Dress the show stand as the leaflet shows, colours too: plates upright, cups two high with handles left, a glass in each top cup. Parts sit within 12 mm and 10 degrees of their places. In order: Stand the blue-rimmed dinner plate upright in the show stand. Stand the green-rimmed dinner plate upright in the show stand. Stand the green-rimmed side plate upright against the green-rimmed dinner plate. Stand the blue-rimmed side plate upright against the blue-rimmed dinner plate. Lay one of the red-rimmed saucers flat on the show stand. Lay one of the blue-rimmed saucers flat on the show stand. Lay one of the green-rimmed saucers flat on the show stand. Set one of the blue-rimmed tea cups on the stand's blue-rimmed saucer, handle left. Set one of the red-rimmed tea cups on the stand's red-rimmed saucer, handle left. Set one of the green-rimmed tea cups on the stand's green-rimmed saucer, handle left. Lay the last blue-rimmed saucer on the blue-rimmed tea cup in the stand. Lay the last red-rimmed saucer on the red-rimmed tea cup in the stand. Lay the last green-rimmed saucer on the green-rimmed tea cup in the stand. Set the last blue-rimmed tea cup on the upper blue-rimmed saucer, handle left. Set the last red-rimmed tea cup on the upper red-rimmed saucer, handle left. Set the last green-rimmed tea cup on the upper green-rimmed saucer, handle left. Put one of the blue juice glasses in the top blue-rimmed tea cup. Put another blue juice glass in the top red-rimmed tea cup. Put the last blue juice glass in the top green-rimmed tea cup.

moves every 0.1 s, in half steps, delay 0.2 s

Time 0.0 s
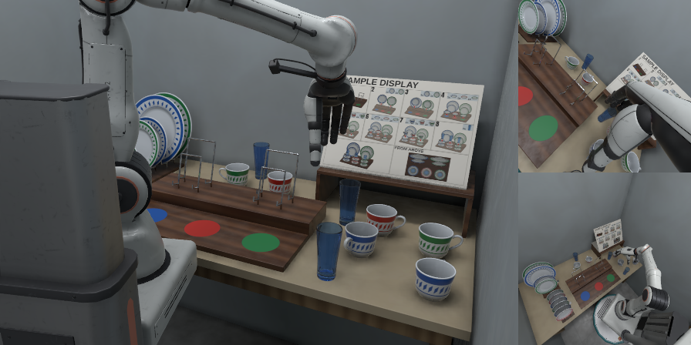C521 R536582510499600500515500599136t521485675i530648677m506649678r482650673l460647646e439494452

hold
B500502495
B501507481
R498498500 B503513463
B505518448
B505521440
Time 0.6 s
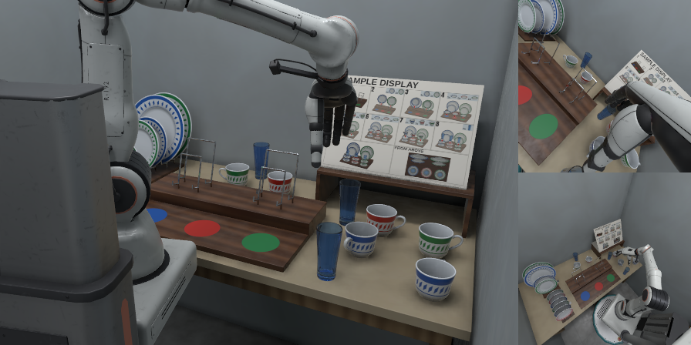C521 R537583506499600500518500598136t521485675i530648677m506649678r482650673l460647646e438494452

B505521439
B505518445
B504514457
B502509473
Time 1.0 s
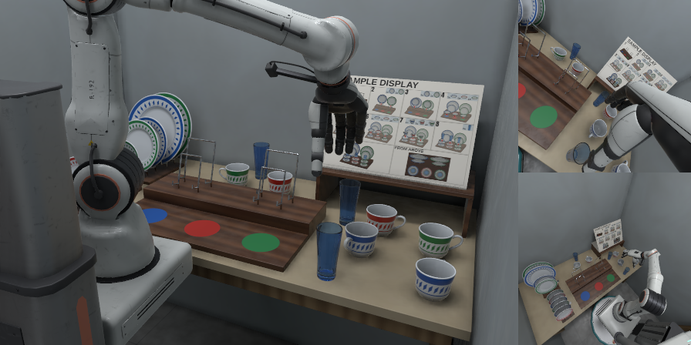C521 R539582491499600500535500594136t521484675i530648677m506649678r482650673l460647646e433494454

hold
hold
hold
hold
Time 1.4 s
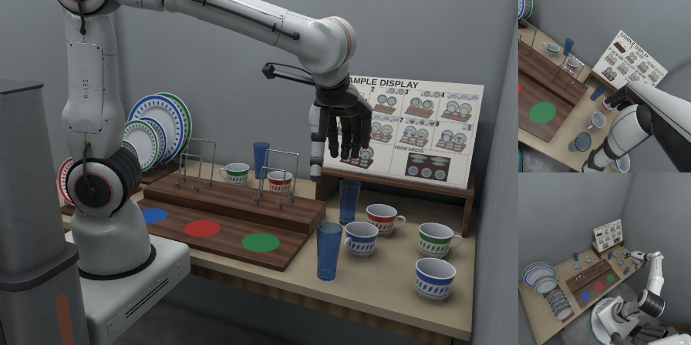C521 R539582485499600501542500591136t521484675i530648677m506649678r482650673l460647646e430494456

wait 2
Ri501500500r500493501l500499500
Ri502500500m501500500r500461498l502479508
Ri503500500m503500500r502417467l507436502
Rr503421431l510414467
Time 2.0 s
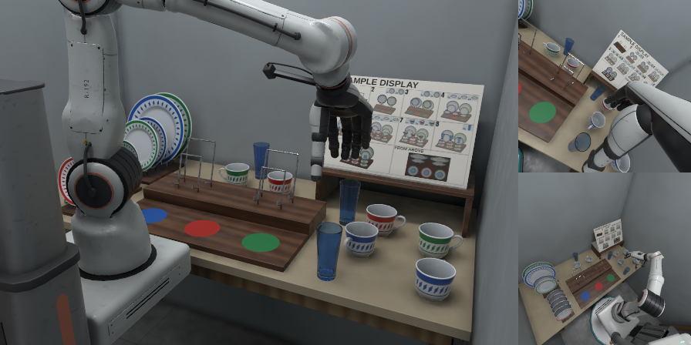C521 R540582485499600500541500591136t521485675i530648677m506649678r482648673l460646646e430494456

Rm502500500r502458429l506438435
Rr501491464l502479443
Rl501500475
Rr501500497l501500496
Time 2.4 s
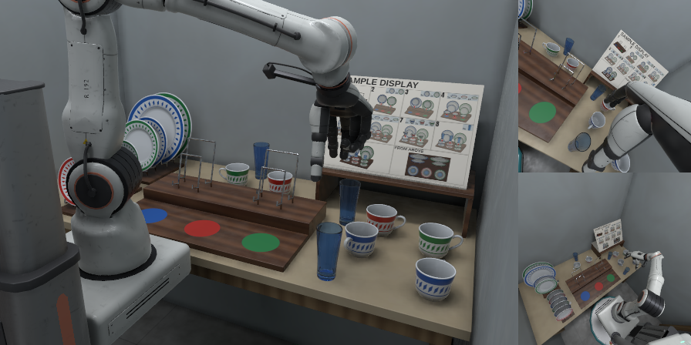C521 R539582485499600500541500591136t521484675i533648677m509649678r485556607l469555614e430494456

R496498504t500504501i501493501m500496500r501501494l501500496
R490498515t500510501i501487501m500490500
R481494532t500511501i500487500m500488500r500501498
R465492555t500513500i500489500m500488500
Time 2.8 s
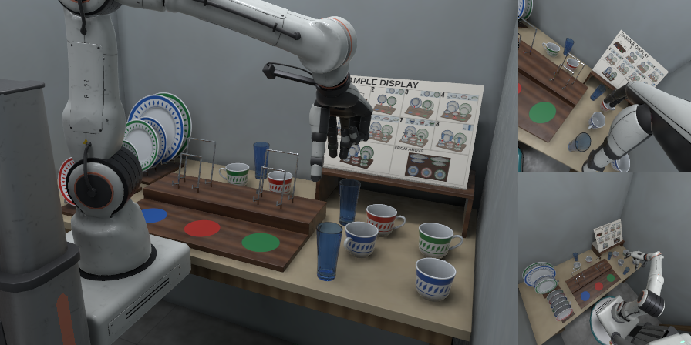C521 R539582485499600500541500591136t521485676i533646678m509648678r486556596l470554588e430494456

R451490574t500512500i500488500m500488500
R444488585t500512500i500488500m500488500
R441488591500500500500t500513500i500488500m500488500
R439490593t500512500i500488500m500488500
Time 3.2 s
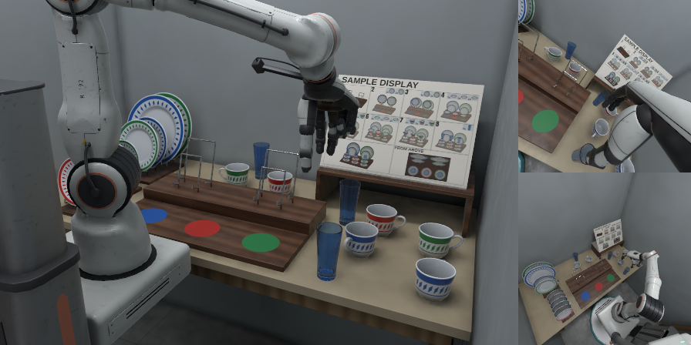C521 R532581496499600500541500591107t522502677i534628678m509632678r486557594l470555585e423494456

R439490593t500511500i500488500m500488500
R439490593t500510500i500488500m500488500
R439490593504498500500t500510500i500488500m500488500
R439492593t500509500i500488500m500488500
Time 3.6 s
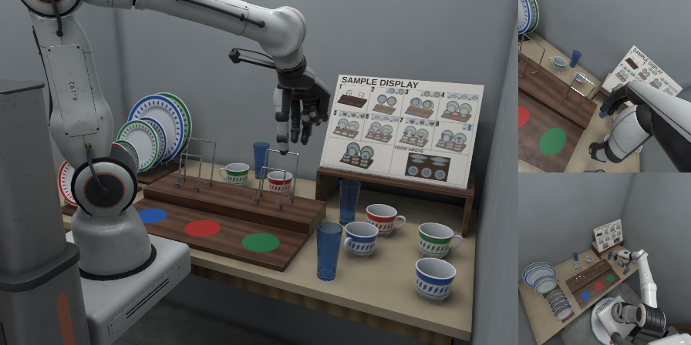C521 R520579516499600499542502591075t522517677i534612678m509616678r486557594l470555585e414495452

R439492591t500509500i500488500m500488500
R437492590506500499500t500510500i500495500m500488500
R437490590t500510500i500494500m500495500
R437490590506498501500t500510500m500495500
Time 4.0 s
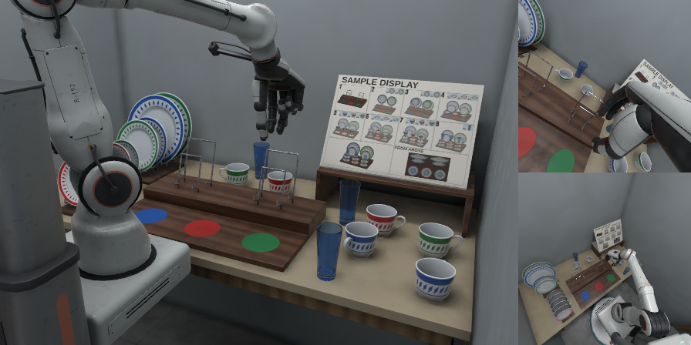C521 R506577536499600499541502591048t521529677i534596678m509600678r486557594l470555585e413495447

R437492590506498501500t500505499i500495499m500496499r500500499l500500499
R435494590506498501500t499500500i500499500m500499500r499500500l500501500
R435494590506498501500t499500500m500499500
R437492590506498501500t501513497i499494498m500494498r500500498l500500498
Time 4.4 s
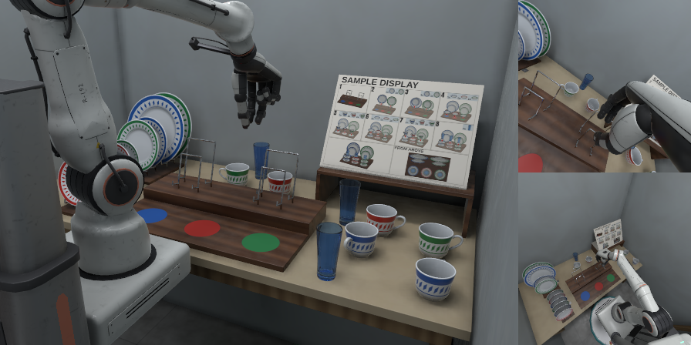C521 R492576555500600501540499592029t522541676i534590678m509592678r486557594l470555585e417495445

R435494590506500501500t500501500i500501500m500499500r501500500l501500500
R435494588506500499500t500502500i500499500m500499500
R435494588508498499500t500496502i501504501m500503501r500500501
R435494588
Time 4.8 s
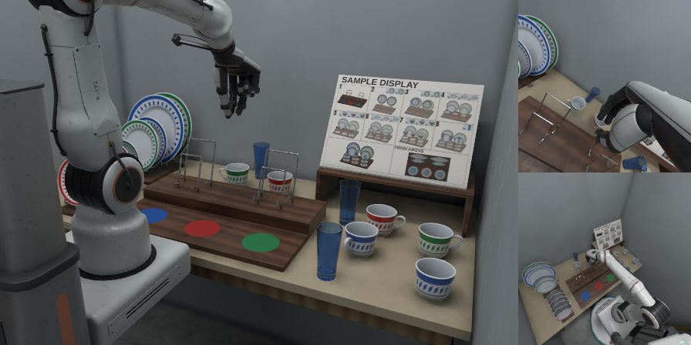C521 R478574575501600503540497592019t522547675i533586677m509588677r486557593l470556583e423494449

R435496588506500501500
R435496588508500499500
R435496588
R435496586506500499500
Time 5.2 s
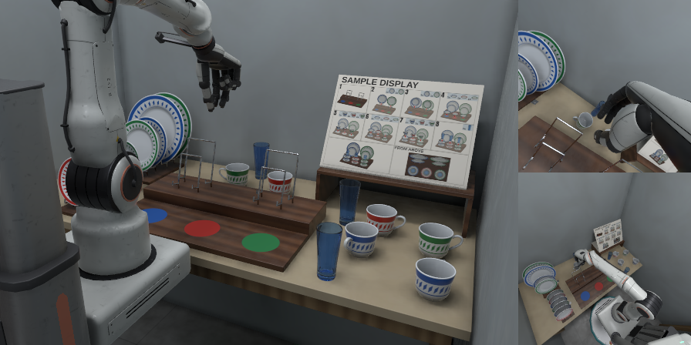C521 R464573594502600506539494592026t522543677i534590678m509590678r486557594l470556585e428494459

R433496586508500499500
R431496586508500499500
R433496586508500499500
R433498586508500499500
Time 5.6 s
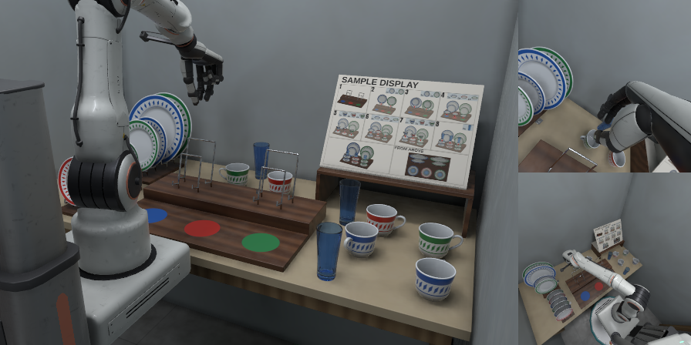C521 R449573614503599510539490592026t522543677i534590678m509591678r486557594l470556585e429495473

R434498584508500497500
R434498584508500497500
R432500584510500497500
R434502584510502497500
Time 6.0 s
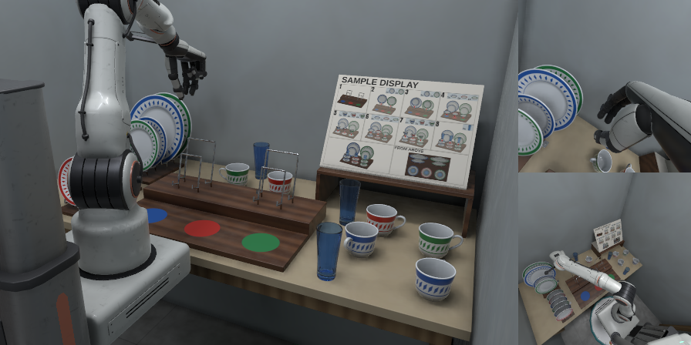C521 R434573632505599514539486591026t522543677i534590678m509591678r486557594l470556585e426500488

R434502584510502497500
R434504582510502497500
R434508580510502497500
R439512572511502495500
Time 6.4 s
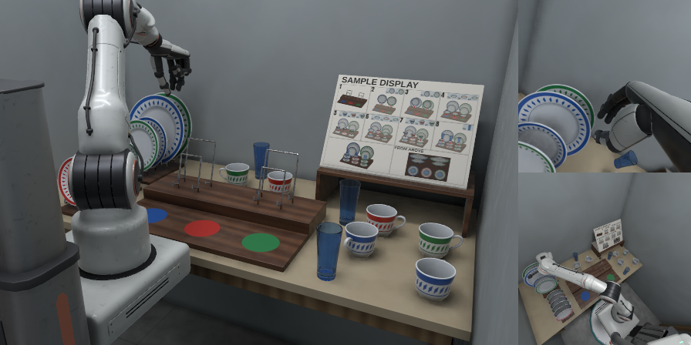C521 R419573651508598519539480590026t522543677i534590678m509591678r486557594l470556585e421508505

R448512561511502495500
R466508541508502497500
R484504523506500499500
R497500510
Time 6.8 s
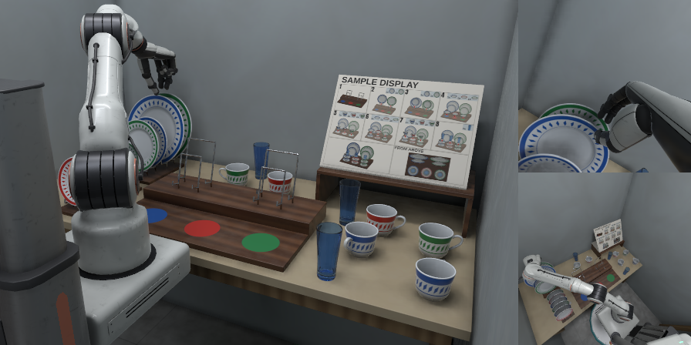C521 R406576667511596524540474588026t522543677i534590678m509591678r486557594l470556585e413521519

hold
hold
hold
hold
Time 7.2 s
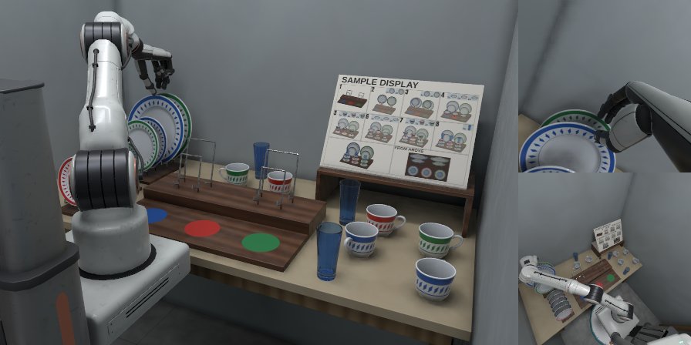C521 R403577671512596526540471587026t522543677i534590678m509591678r486557594l470556585e412524522

hold
R503496494
hold
R503496494
R502498496
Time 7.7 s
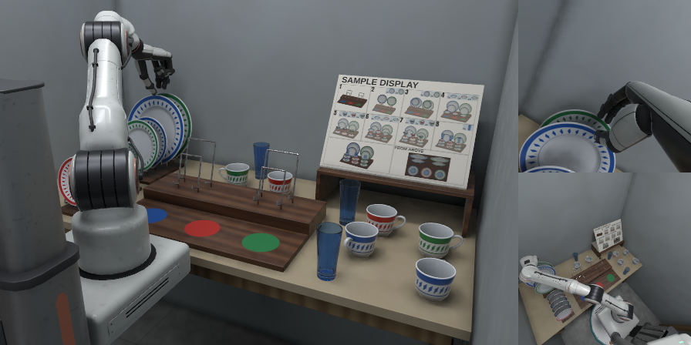C521 R403576671512596526540471587026t522543677i534590678m509591678r486557594l470556585e412524522

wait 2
R500502496
R499510494
R497522494
R495530493502500500500
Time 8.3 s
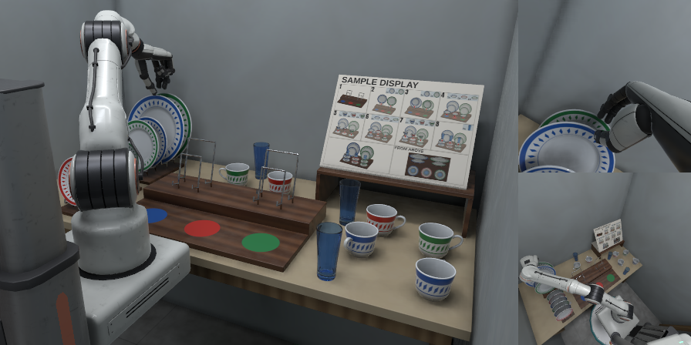C521 R404577671512596526540471587026t522543677i534590678m509591678r486557594l470556585e412524521

R497534494
R500532496t500503500i500499500m500499500
R502524498t500507500i500495500m500496500
R502516498m500496500
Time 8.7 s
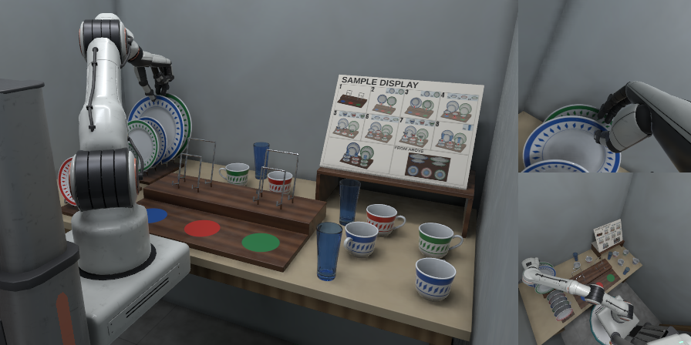C521 R403583670512596527540471587026t522543677i534590678m509591678r486557594l470556585e412523521

Rt500506500i500495500m500495500
R500500496t500505500i500495500m500495500
Rt499505500i500495500m500495500
Rt499505500i499495500m500495500
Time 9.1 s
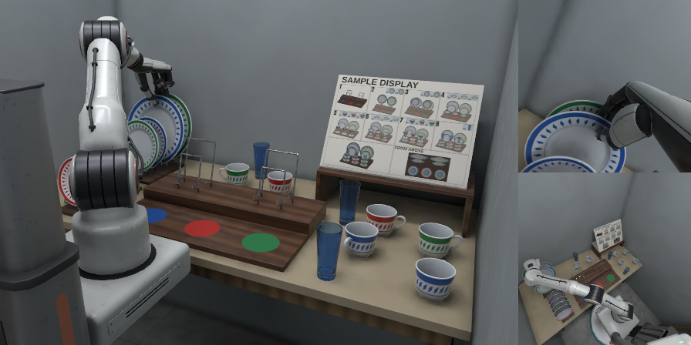C521 R403587670512596527540470587014t522550677i534585678m509586678r486557594l470556585e412524521

Rt500505500i499495500m500495500
Rt500505500i500497500m500495500
Rt501510496i499495498m500496498r500500499l500500499
Rt503524490i497489495m499490494r500500496l500500496
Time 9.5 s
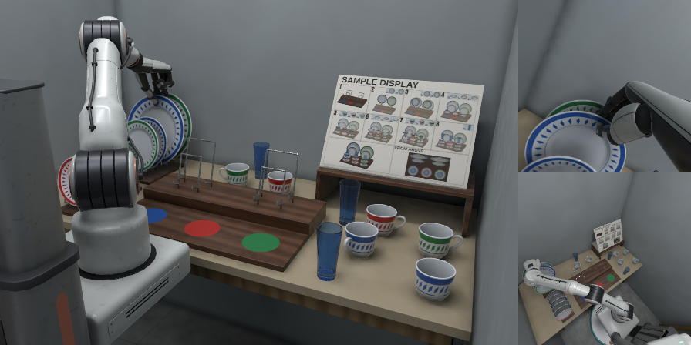C521 R403587670512596527540470587003t521556677i534580679m509580678r486557594l470556585e412523521

Rt505536482i496482492m499484490
Rt505536482i496482492m499483490r500500496l501501496
Rt505536483i496481492r500500496l501501496
Rm498483491r500500496
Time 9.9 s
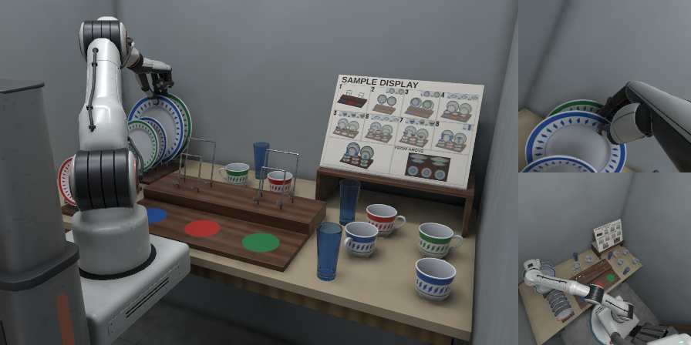C521 R403588670512596527540471587000t521559676i533579678m509579677r486557590l470556581e412524521

Rr500501496l500501497
Rr500501496l500501497
hold
Rr499501497l500501497
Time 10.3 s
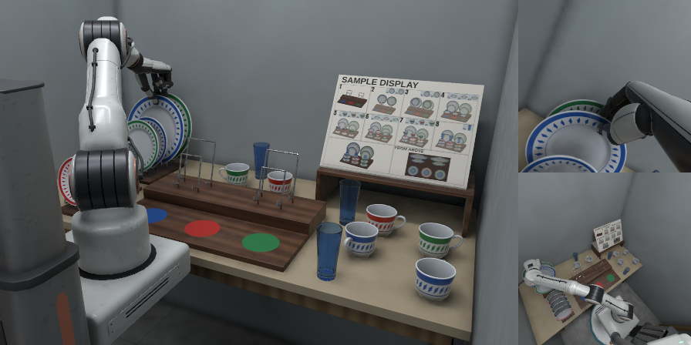C521 R403588670512596527540471587000t521559676i532578678m508579677r486557585l470557577e412524521

hold
R502492496r499502498l500501498
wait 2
Rr500502499
hold
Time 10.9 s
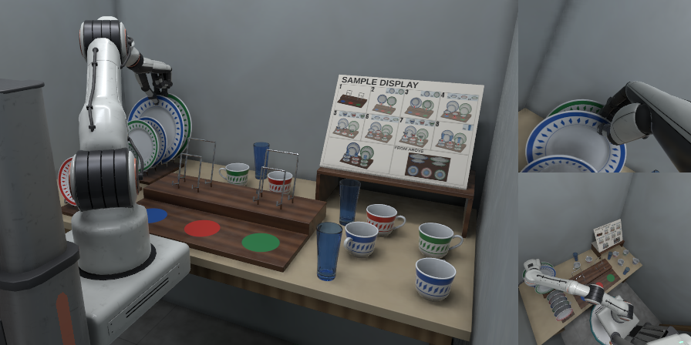C521 R403588670512596527540471587000t521559676i532578678m508579677r486560580l469559573e412523521

hold
R500488496
R500478496
R499458492
R497440490
R497418488t504535483
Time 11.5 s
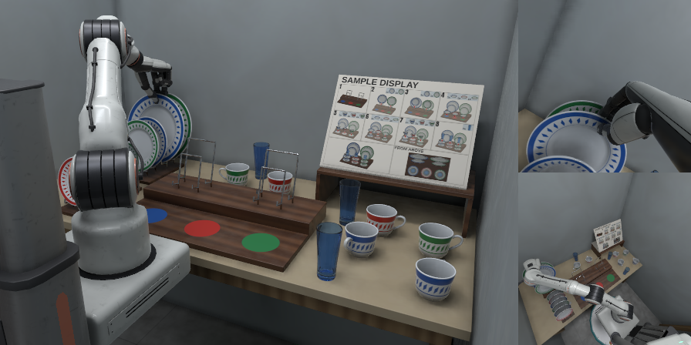C521 R403586669512596527540471587000t521559676i532578678m508579677r486561580l469559572e412523521

R499410490500498498500
R503410490
R509410489
R524406484498500500500
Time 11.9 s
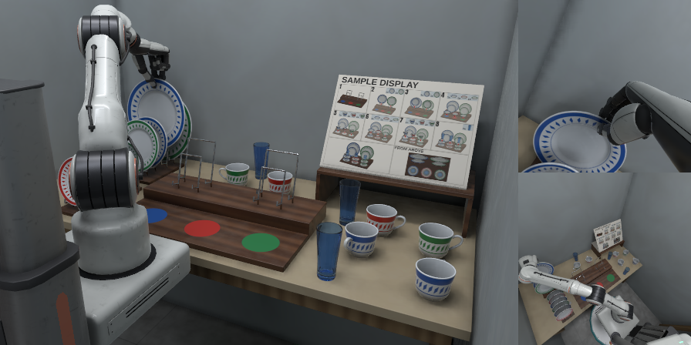C521 R402569668512596527539470587000t520559676i532577677m508578677r486561580l469559572e412521519

R541406474498502498500
R556412461498502498500
R563418450498502496500
R566430438498502498500
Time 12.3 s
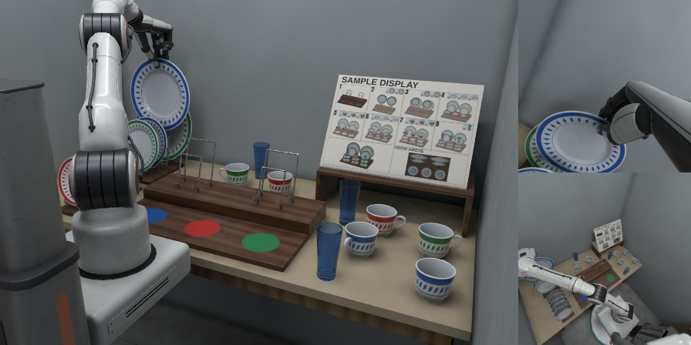C521 R408551664513596526539471587000t520559676i532577677m508578677r486561580l469559572e413519517

R565444428
R564458416496500502500
R559468405494500501500
R558478401494500501500
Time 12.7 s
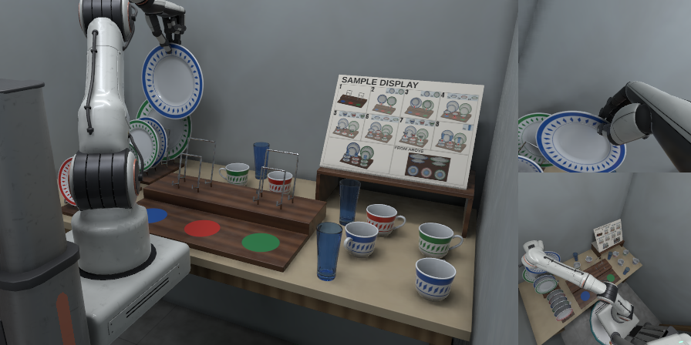C521 R422538651514596525539471587000t520559676i532577677m508578677r486561580l469559572e419509505

R556486399494500503500
R554490399
R556492397496500504500
R556494397496500504500
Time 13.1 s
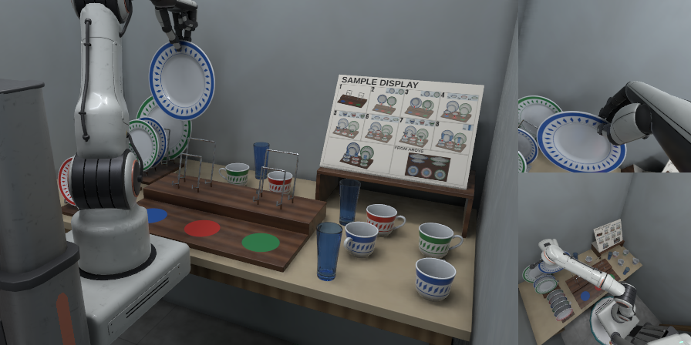C521 R435535630512597522540475588000t520559676i532577677m508578676r486561580l469559572e425498485

R556496399
R551496405496500502500
R547496414496500502500
R534496437
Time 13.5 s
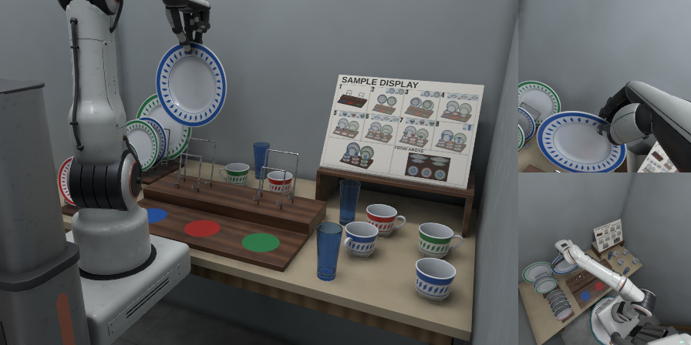C521 R446534609510597521540477589000t520559676i532577677m508578676r486561580l469559572e427494463

R522496462
R510496483
hold
hold
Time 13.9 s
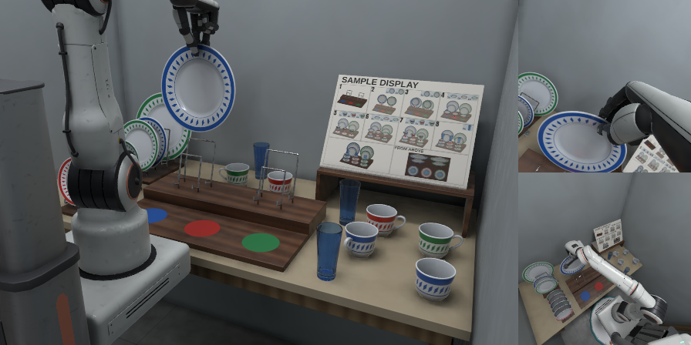C521 R453534597509597521540478589000t520559676i532577677m508578676r486561580l469559572e426494450

hold
hold
hold
R498498498
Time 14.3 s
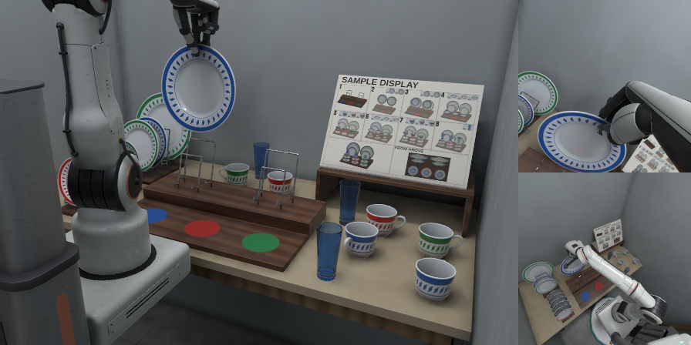C521 R453534597509598520540478589000t520559676i532577677m508578676r486561580l469559572e426494451

hold
hold
hold
R500506498
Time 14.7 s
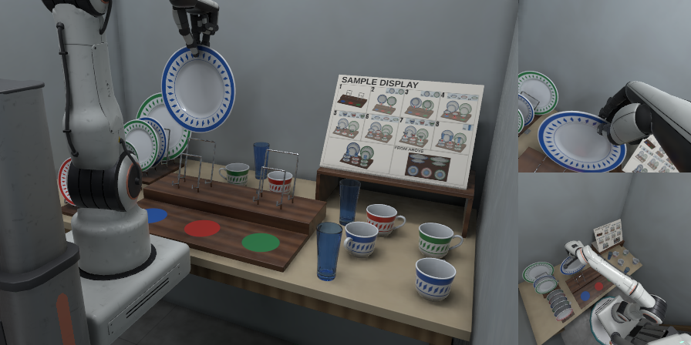C521 R453535597509598520540478589000t520559676i532577677m508578676r486561580l469559572e426494451

R498522498500500502500
R496542496
R496556496
R496564498
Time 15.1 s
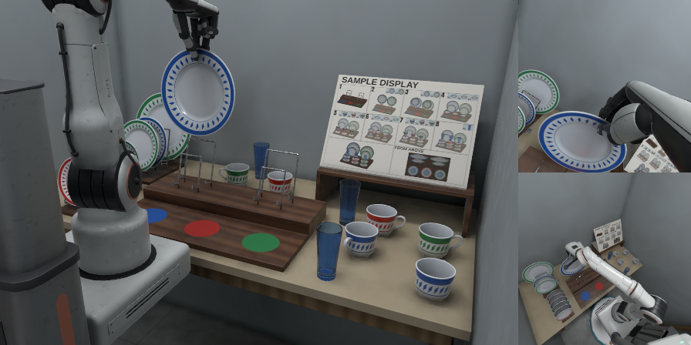C521 R452539597508598519540479589000t520559676i532577677m508578676r486561580l469559572e426494451

R498566500498500500500
R500566502t504536483i498483493m500485493
R502564502
R504564504
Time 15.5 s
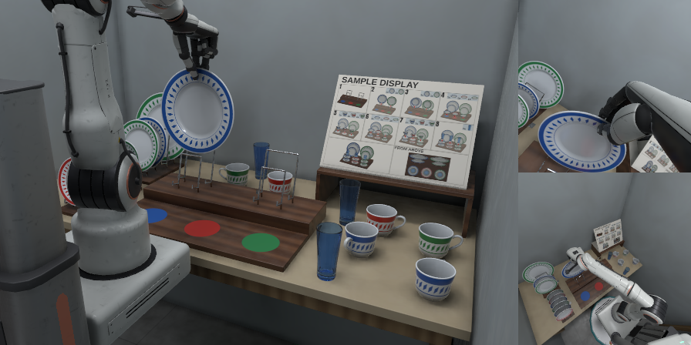C521 R451553597508598518540480589000t520559676i532577677m508578676r486561580l469559572e426494450

R504564504t503536483i496485494m498484492
R505560507
R505554509
R505538509
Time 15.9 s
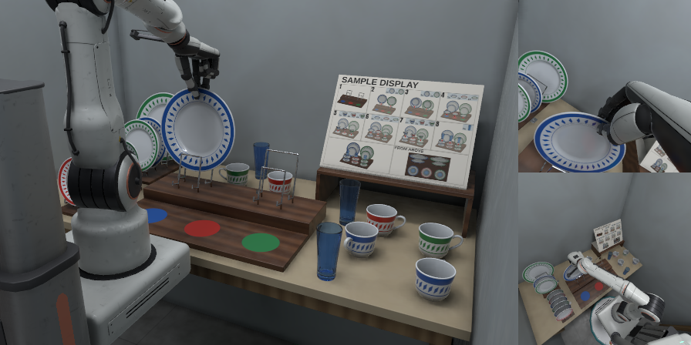C521 R452569599508598518540480589000t521559676i534577677m510578677r486561580l469559572e426494453

R505526507t502527488i498487495m498488494
R504512504502500500500t500509497i499496498m499496498
R502506500t500499500i500501500m501500500
R502500498t500499500m501501500
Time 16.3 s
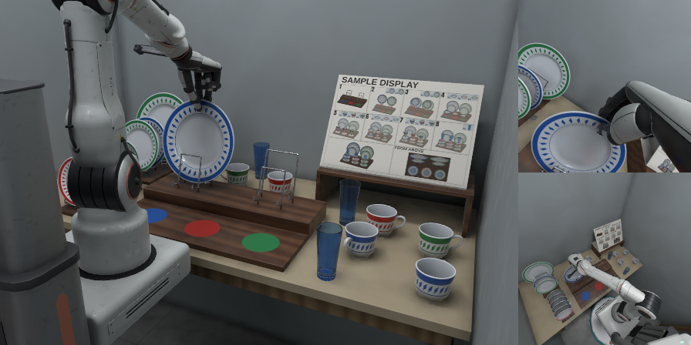C521 R453577601508598518540480589000t521558676i534578678m509578677r486561580l469559572e427494458

Rt500499500i500502500m500502500
Rt500499500i500502500m500502500
Rt500494500i500506500m500506500r500499502l500499502
Rt500488499i500508500m500508500r500498506
Rt501490500m499506500r500498504l501497507
